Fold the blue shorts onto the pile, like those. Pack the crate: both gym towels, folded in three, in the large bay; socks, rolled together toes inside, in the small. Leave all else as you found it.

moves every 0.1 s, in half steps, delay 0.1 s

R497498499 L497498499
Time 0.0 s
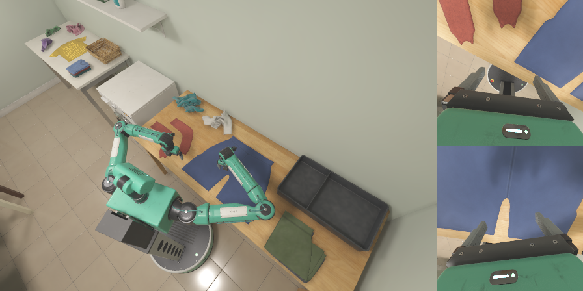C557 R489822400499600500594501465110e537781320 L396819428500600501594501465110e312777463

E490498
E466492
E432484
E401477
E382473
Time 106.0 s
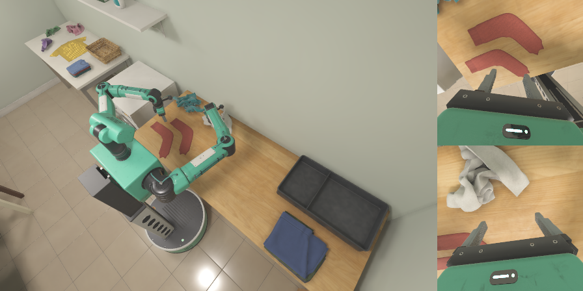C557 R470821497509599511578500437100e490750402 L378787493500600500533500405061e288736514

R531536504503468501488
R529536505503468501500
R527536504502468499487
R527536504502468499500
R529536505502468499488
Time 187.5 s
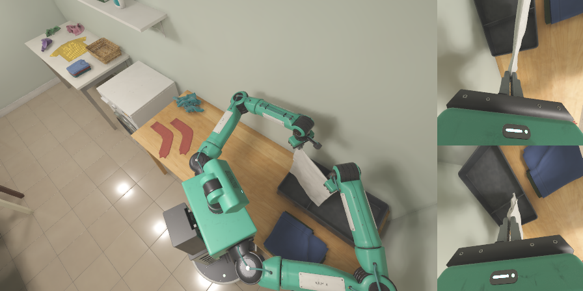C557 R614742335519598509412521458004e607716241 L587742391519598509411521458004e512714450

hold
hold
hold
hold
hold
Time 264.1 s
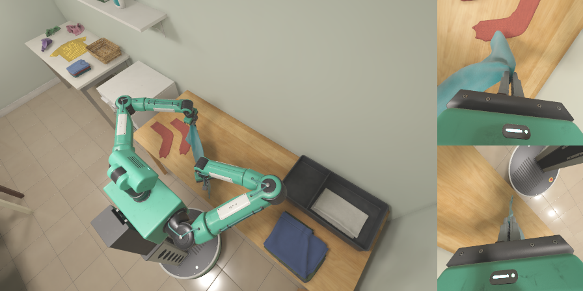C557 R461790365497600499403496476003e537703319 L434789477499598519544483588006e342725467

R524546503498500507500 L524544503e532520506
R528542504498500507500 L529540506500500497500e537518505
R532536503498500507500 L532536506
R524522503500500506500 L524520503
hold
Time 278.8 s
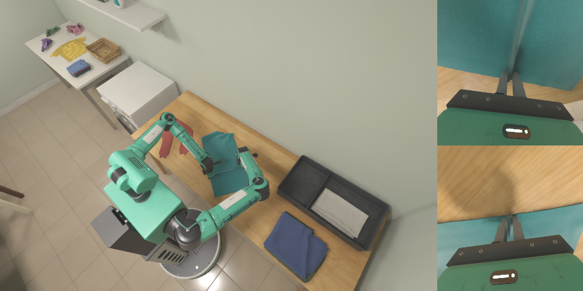C557 R516855423500600501530501404013e530756341 L457856405500600500530500405012e396757459

hold
hold
hold
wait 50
R499496493 L497486497499502501500e500488503
R500478492500502500500 L499468496e501474504
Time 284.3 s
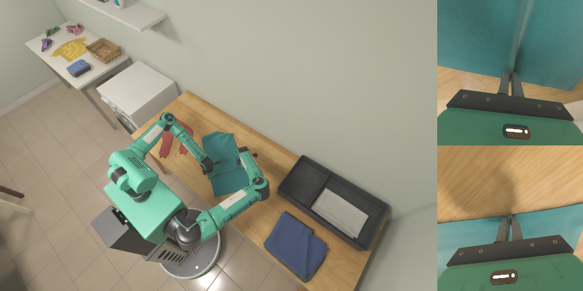C557 R516855423500600500530500404009e530756341 L457856405501600501530500405007e396757459

R502462493 L500456497500502500500
R500452494500502500495 L499452496500502500495
R499448496500502500500 L499452496500502500500
R499452496500502500500 L497454497500502500500
R500454494 L499454499
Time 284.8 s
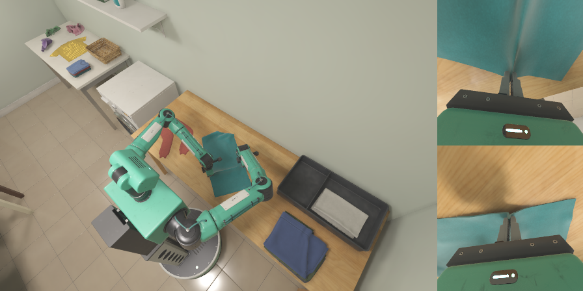C557 R517845421500600500528500404004e533750338 L457845404500600500528500404004e395750460

R502454493500504500500 L500454497500504500500
R502448493e506468495 L499450496e500466503
R499444490499504501500 L497446497500504500500
R501442489 L499442499500504500500
R499442490500504500500 L499442499500504500500
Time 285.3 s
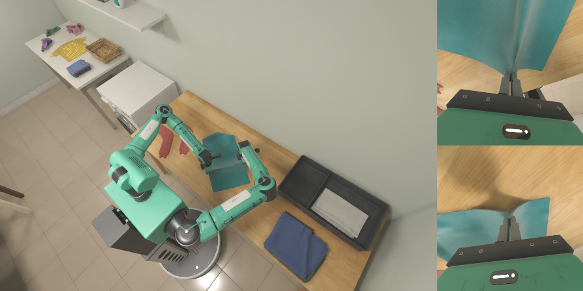C557 R517832420500600500526500403004e536741335 L457832404500600500526500403004e393741462

R499442490500506500500 L496444498500506500500
R501442489499506499500 L497444500501506501500
R499444490500504500500 L499444499501504501500e499462499
R499442490500504500500 L499442496500504500500
R501442489500506500500 L497442497500506500500
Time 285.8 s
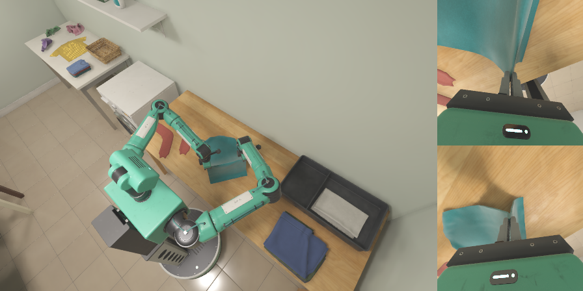C557 R517817417500600500522500402004e538732330 L457816404500600500522500402004e391732462

R501442489500506500500 L496444498500506500500
R499442490500504500500 L497444500500504500500
R501442489499506499500e499468493 L497442500500506500500
R501442489500510500500e499466490 L498442507501510499500
R501442486501514499500 L499444514501514499500
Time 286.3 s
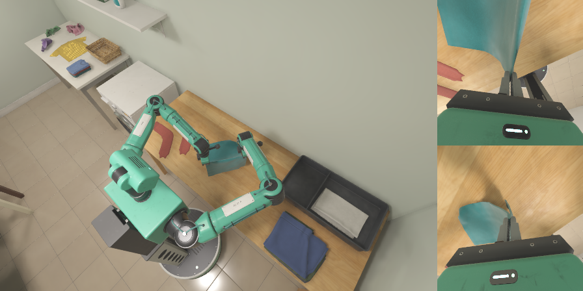C557 R518801414500600500517500402004e540724326 L456800404500600500517500402004e388723462

R499442484503516497500 L499444517503516500500
R499442484503516497500 L499442520504516499500e480468499
R502442485503516497500 L498444518503516497500e479466497
R499442484503518497500 L499442517503518497500e479474500
R499442484501518499500 L500442518503518497500e480476499
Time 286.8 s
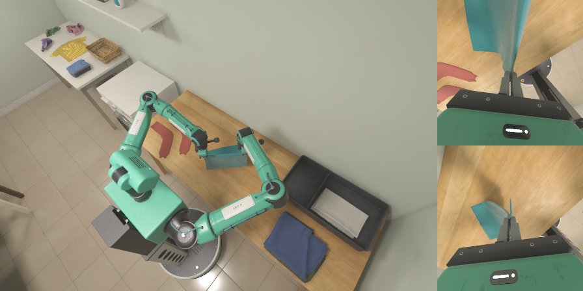C557 R518785410502600503504503400004e540715320 L456785409502600502503502400004e382714462

R499444484501516499500 L499444520504516499500e485480498
R498446486504518499500 L502446523504518499500e483484499
R497450484504522499500 L503452527504522499500e484488501
R495452483504524499500 L504452529504522499500e484488501
R491452484503522497500 L504454529504522499500e486488499
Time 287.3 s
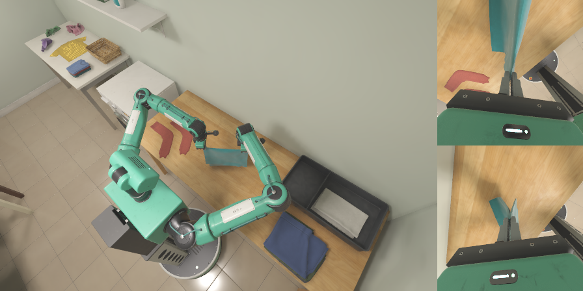C557 R518771406504600505486506401004e540707314 L457770415504600504486505401004e377708462

R492454483501522499500 L504454529504522499500e487488498
R494452484503522500500 L504452529504522499500
R494452484504522499500 L504454529504522499500
R492454483504522499500 L506456527504522499500
R491458487504520499500 L506460524506522497500
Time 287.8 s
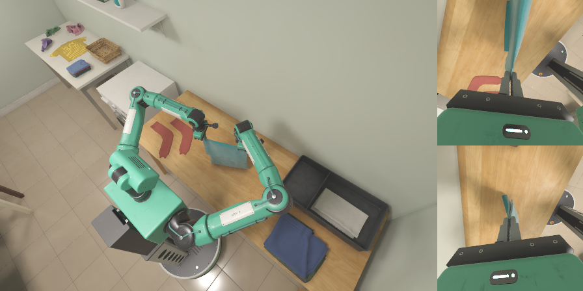C557 R516758402506600507466509406004e539701308 L459758424506600507467508406004e373705462

R489466491504518499500 L507466523506518497500
R489470494504518499500e492478497 L507468523504516499500
R489470494504518499500 L507470523506516500500
R488468492504516499500 L506470522506518500500
R489468491504516499500 L507470520504518499500
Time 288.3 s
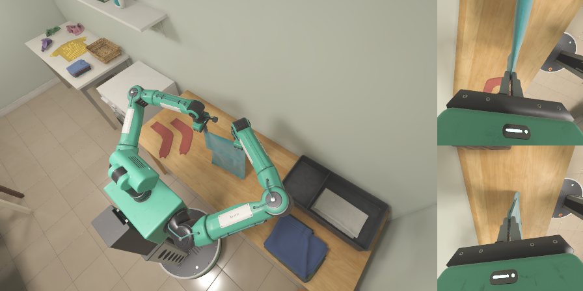C557 R514749400509599510451513414004e537695305 L461749431508599510451512414004e371703461

R489468491504516499500 L507468520506516497500
R489470491504516499500 L509468522506516497500
R488470492504518499500 L507470523504516499500e503490495
R489470494503516500500 L506472522504516499500
R493480495503510500500 L502482511504510499500
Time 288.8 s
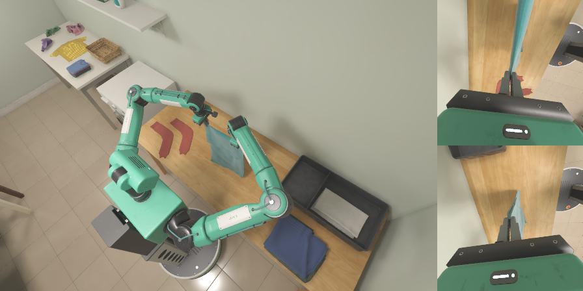C557 R511741398511599512438517423004e536690303 L463741437510599512438516423004e371701460

L500492503
hold
L500498497500502500500
hold
hold
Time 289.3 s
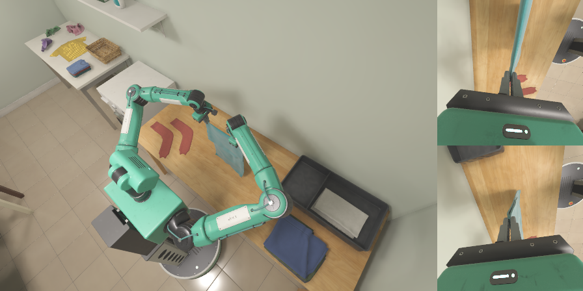C557 R511739398511598513435517426004e535689302 L464738439511598513435517426004e371700460

hold
hold
R497498497 L497498497
hold
L497498497
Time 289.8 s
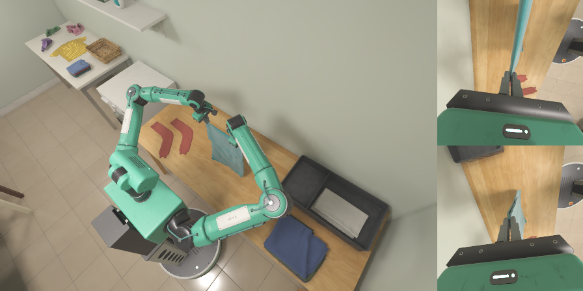C557 R511739398511598513435517426004e535689302 L464738439511598513435517426004e371700460

hold
hold
hold
hold
hold
